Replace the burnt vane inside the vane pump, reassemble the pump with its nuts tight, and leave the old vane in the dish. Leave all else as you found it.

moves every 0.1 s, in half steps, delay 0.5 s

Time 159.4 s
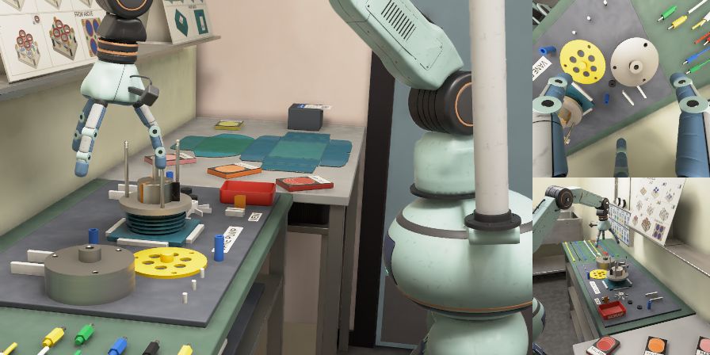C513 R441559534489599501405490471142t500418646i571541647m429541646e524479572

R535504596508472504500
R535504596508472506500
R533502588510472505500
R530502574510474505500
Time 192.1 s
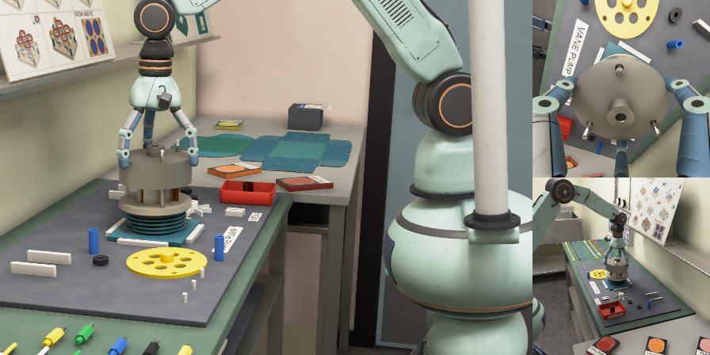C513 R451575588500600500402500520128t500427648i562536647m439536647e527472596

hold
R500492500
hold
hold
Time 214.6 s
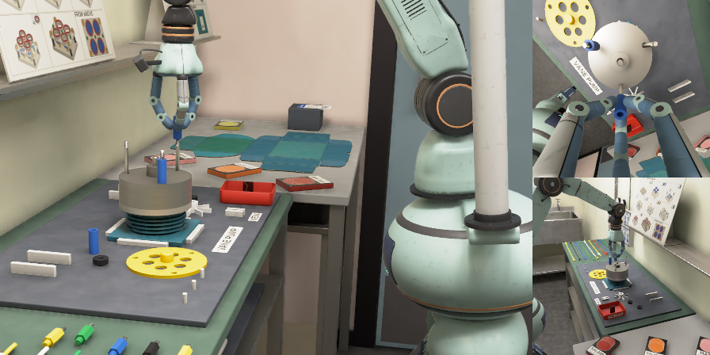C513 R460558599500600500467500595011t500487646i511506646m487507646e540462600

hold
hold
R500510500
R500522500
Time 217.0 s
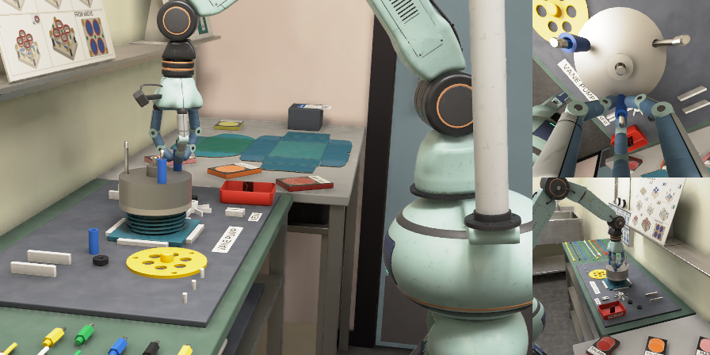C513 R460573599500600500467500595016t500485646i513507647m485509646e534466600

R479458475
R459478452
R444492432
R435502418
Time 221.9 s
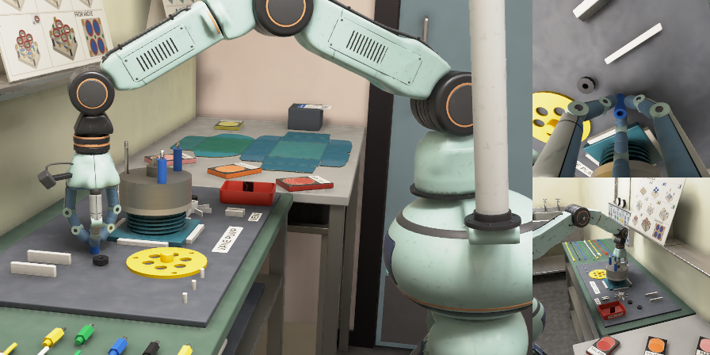C513 R428601559500600500467500595013t500484647i511507647m487508647e505503580

R501394504
R501394510
R504400520
R507416529
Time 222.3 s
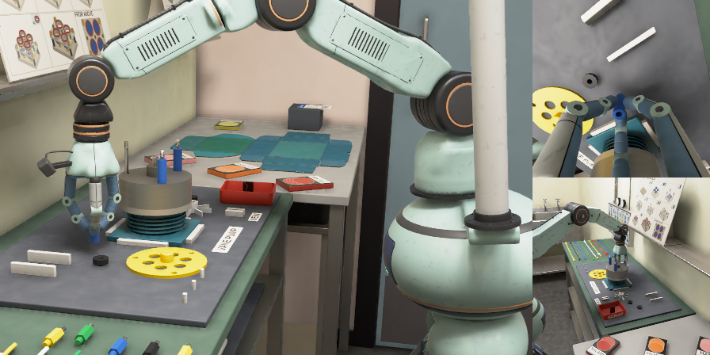C513 R428593559500600500467500595011t500485646i509506646m488507646e506499580

R510430539
R514446550
R517464560
R521480571
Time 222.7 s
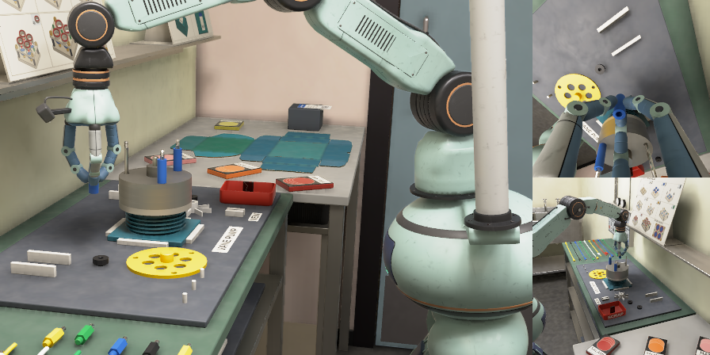C513 R429568560500600500467500594011t500485646i510506646m488507646e512489583

R523492583
R522502581
R518508570
R512516544
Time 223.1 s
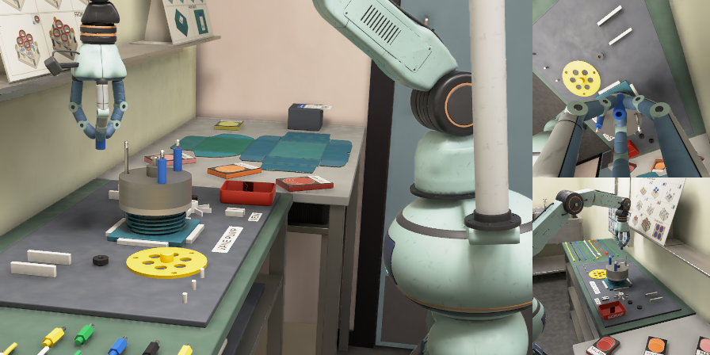C513 R431554570500600500467500595011t500485646i510506646m488507646e517482588

R506520519
R502514506
R501504502
hold
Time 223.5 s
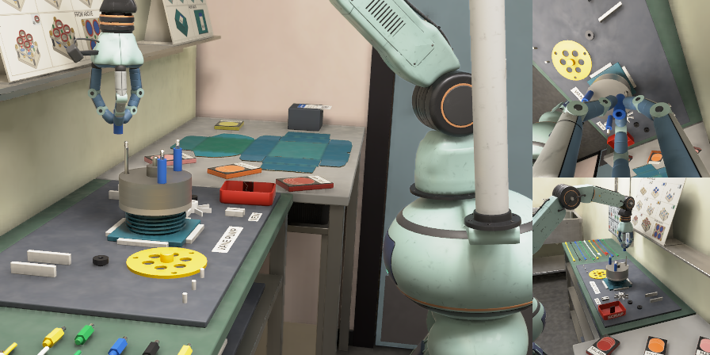C513 R436553585500600500467500595011t500485646i510506646m488507646e521477594

Rt500511495i489492494
hold
R497504499
R497506499t500509495i491493494m510493494
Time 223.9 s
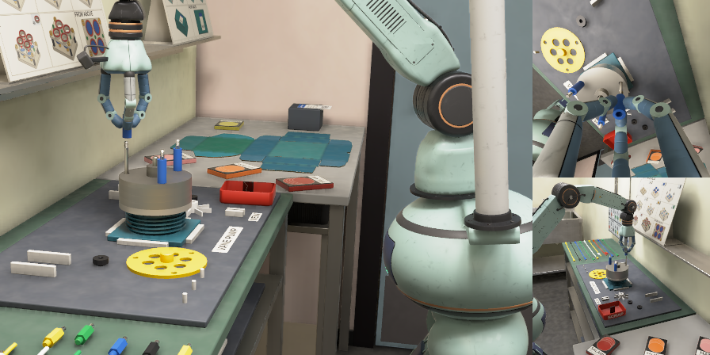C513 R437556591500600500467500595011t500485646i510506646m488507646e522476597

R498508501
R500510500
R500510500
R500510500
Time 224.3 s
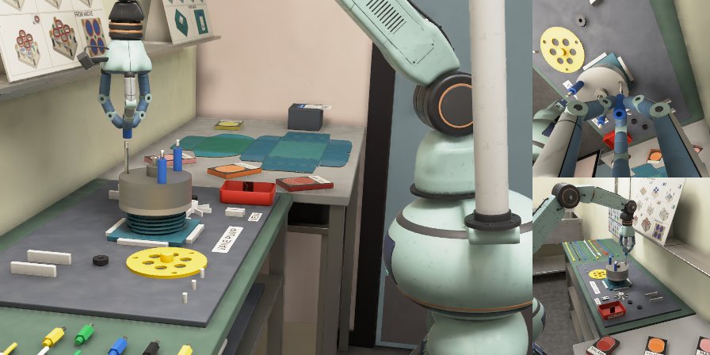C513 R437556591500600500467500595011t500485646i510506647m488507646e522476597

R500508500
R500508500
hold
hold
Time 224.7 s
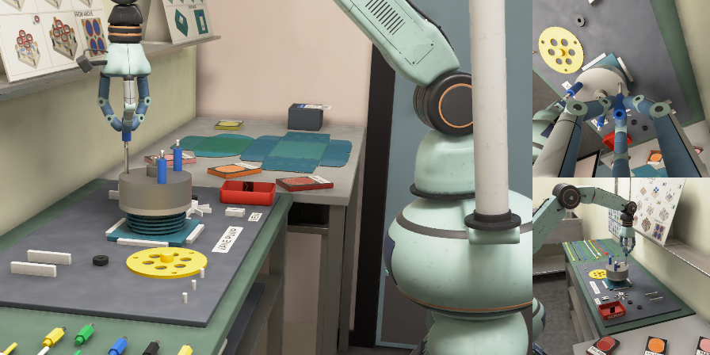C513 R437558591500600500467500595011t500485646i510506646m488507646e522476597

hold
R500510500
R500522500
R500536500
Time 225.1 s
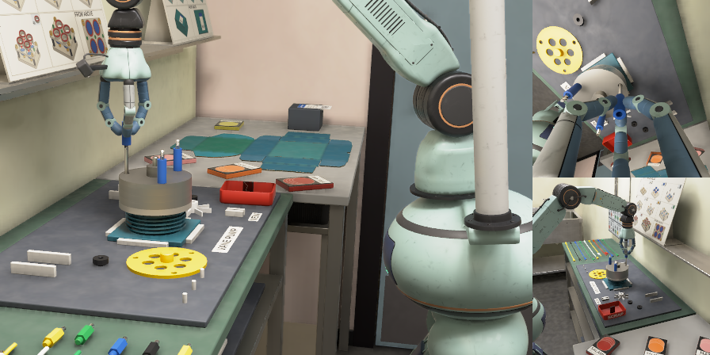C513 R437560591500600500467500595011t500485646i510506646m488507646e521477597

R500544500
R500540500
R500532500
R500524500
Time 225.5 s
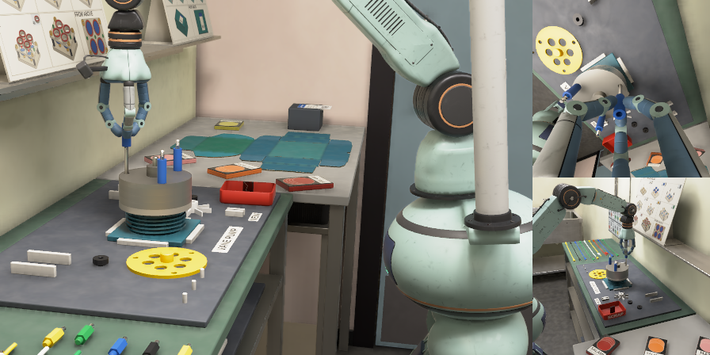C513 R437561591500600500467500595011t500485646i510506646m488507646e521477597

R500516500t500508496i493495496m508494495
hold
hold
R500500500
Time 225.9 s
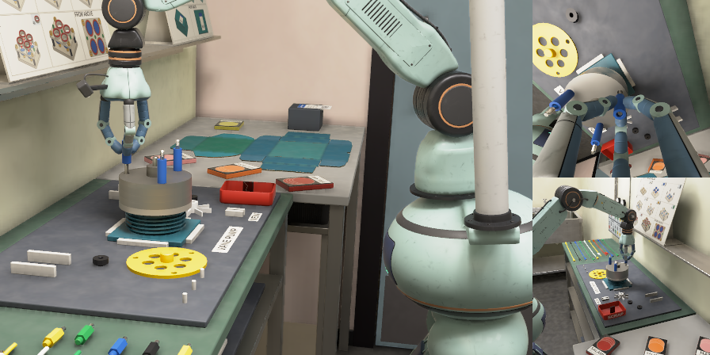C513 R437569591500600500467500595011t500485646i510506646m488507646e519479596

hold
Rt500506497i495496497m506495496
Rt500502499i498499499m502498499
Rt500499500i501501500m499501500
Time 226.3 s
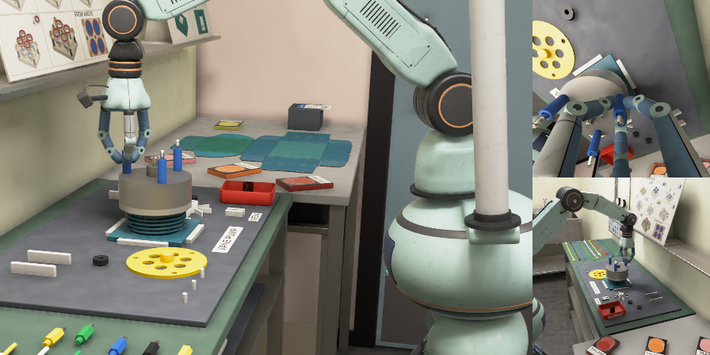C513 R437573591500600500467500595011t500485646i510506646m488507646e518480596

Rt500497500i503502500m497502500
R500498500t500495500i504502500m496503500
R500484500t500488500i512507500m490506500
R500468500t500492500i511506500m492505500
R500448500500508500500i508504500
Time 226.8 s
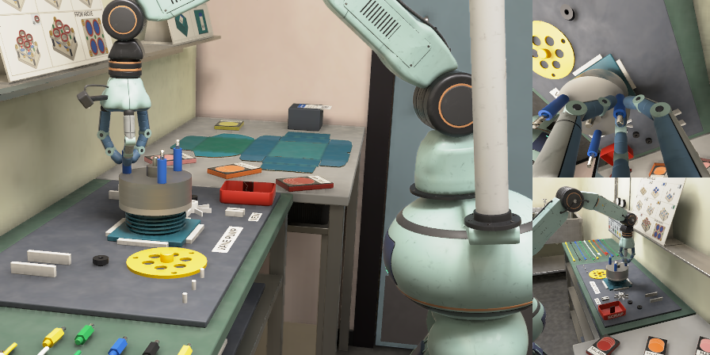C513 R437573591500600500467500595013t500484646i511506647m487507646e518480596

R503436501500516500500
R507442508500524500500
R517456520500530500500t500500501m500500501
R534476541500534500500
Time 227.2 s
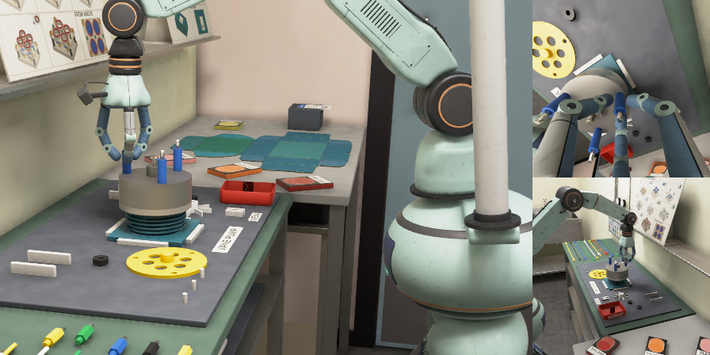C513 R437570591500600500467500595028t500476646i517510647m481511646e518480596

R550490564500534500500
R560498575500534500500
R563502576499534498500
R559506571499534498500
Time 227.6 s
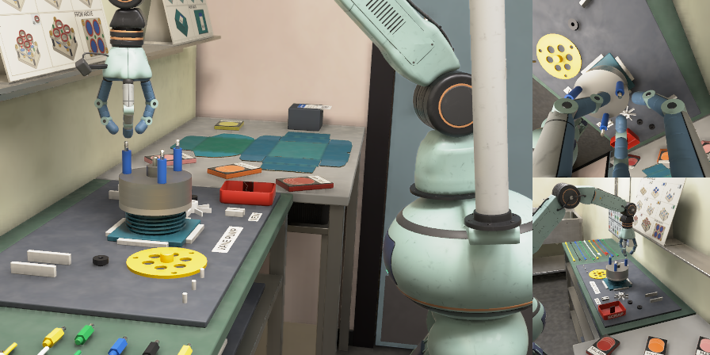C513 R438558592500600500481500598037t500474646i523513647m477513646e522476597

R550514562500534500500
R542528552502534499500
R535542543501534497500
R528558535499534498500
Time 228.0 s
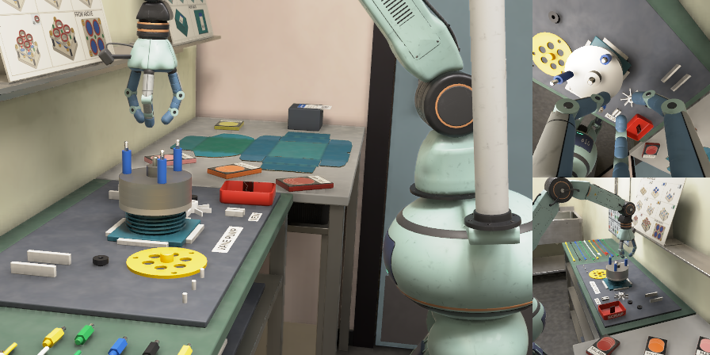C513 R449556606499600500507500600037t500474647i523513647m477513647e531468602

R521574527500534500500
R517588520500534500500
R510594511500532500500
R504592507502526499500
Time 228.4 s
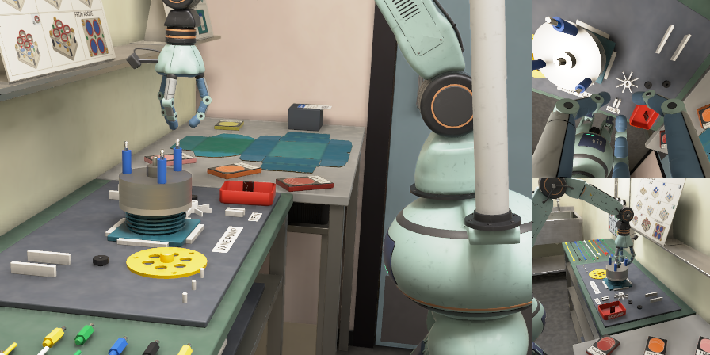C513 R461562620500600500536500593037t500474647i523513647m477513647e539464607

R503584503503520501500
R502560499501510502500
R500536500
R500518500
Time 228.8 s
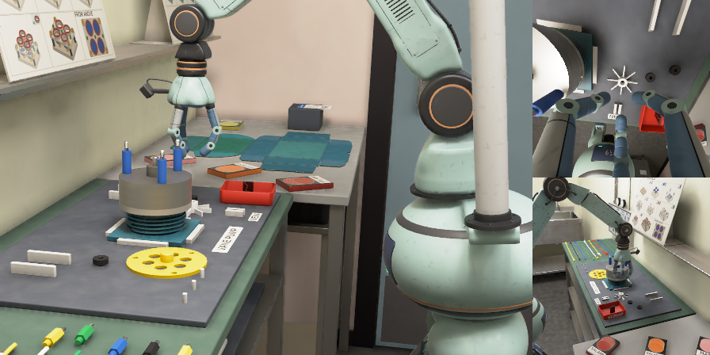C513 R464580624500600499558500581037t500474647i523513647m477513647e533468610

R500506500500500500500
hold
hold
R500508500
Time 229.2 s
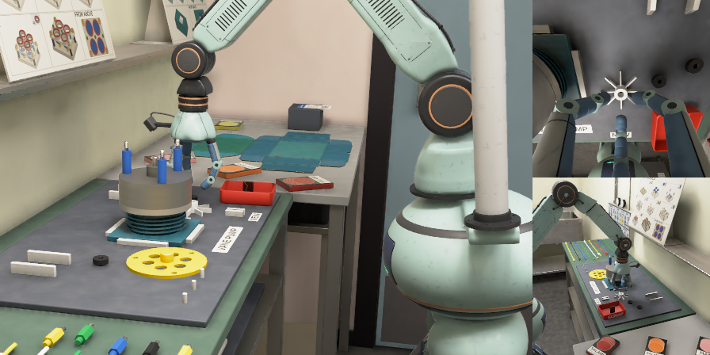C513 R465593625500600500565500576037t500474647i523513647m477513647e528472611

R499518498
R499526498
R500528500
R501524502
R500516500
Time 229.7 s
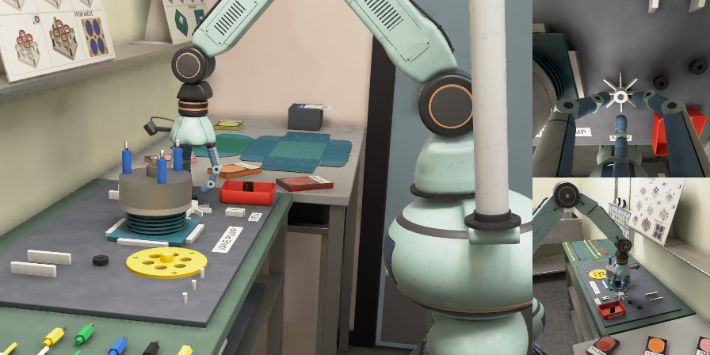C513 R465595625500600500565500576037t500474647i523513647m477513647e526473611

R500508500
R500504500
hold
hold
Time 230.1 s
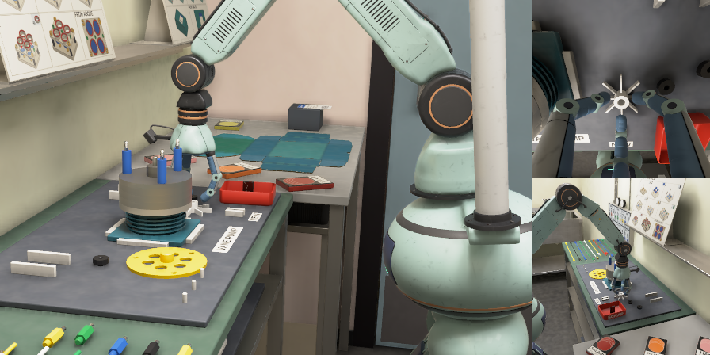C513 R464600624500600500565500576037t500474647i523513647m477513647e524475612

Rt500506500i496498500m505497500
hold
Rt500506500i496498500m505497500
Rt500506500i496498500m505497500
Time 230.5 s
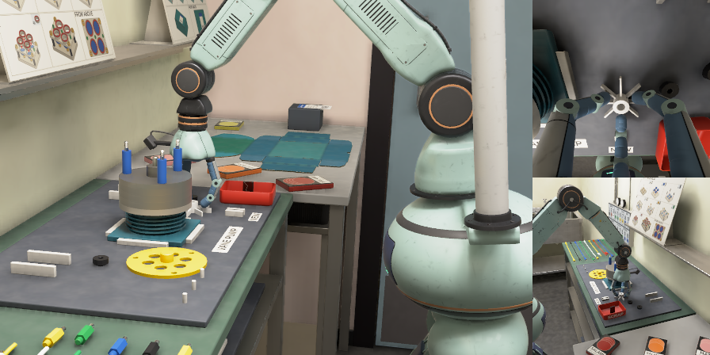C513 R464602625500600500565500576037t500474647i523513647m477513647e523477612

Rt500506500i496498500m505497500
Rt500506500i496498500m505497500
Rt500502499i499500499m502499499
Rt500507496i492495496m508495495
Rt500512493i485491492m515491491
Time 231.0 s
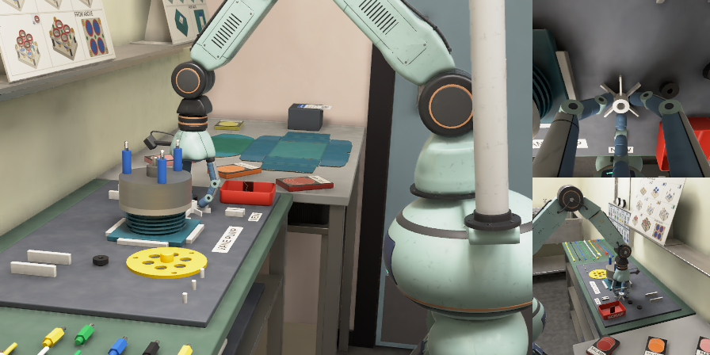C513 R465602625500600500565500576026t500480647i519511647m482510647e523477612

R500498500t500516492i481488489m520488488
R500486500m519489489
R500470500
R500446500m517490489
